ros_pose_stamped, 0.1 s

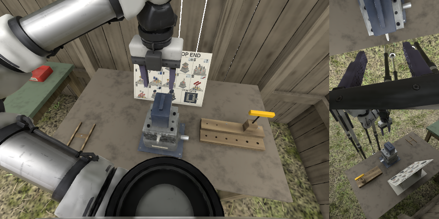R 539 17 413, 0 0 -100, -16 -99 0, 60. Base. Head 0 54. Camera 243 0 695, 59 0 -81, 0 -100 0
pose: {position: {x: 0.5388, y: 0.0165, z: 0.4134}, orientation: {x: 0.997, y: -0.080, z: 0.000, w: 0.002}}
gripper: {position: 0.0601}
base: {forward: 0.0000, left: 0.0000, turn_left: 0.000}
head: {pan: 0.000, tilt: 0.944}

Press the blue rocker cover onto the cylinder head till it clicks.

finished: true
